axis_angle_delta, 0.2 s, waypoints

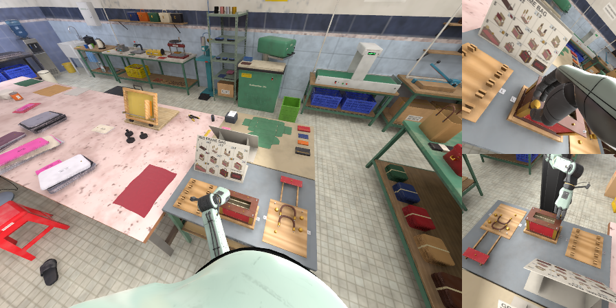R 475 260 158, 0 0 -100, 100 -3 0, 29, tips 19 32 148, 31 80 150, 8 80 150, -13 48 79. Base. Head 23 46. Camera 105 32 1011, 64 27 -72, 39 -92 0

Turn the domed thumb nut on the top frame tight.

position: 0.0 0.0 -0.3; rotation: -0.02 0.02 -1.00 0.8; gripper: 1.8; thumb: 0.0 0.8 0.0; index: 0.0 -0.4 0.0; middle: 0.0 -0.5 0.0; ring: 0.0 0.0 0.0
base: 0.0 0.0 0.0
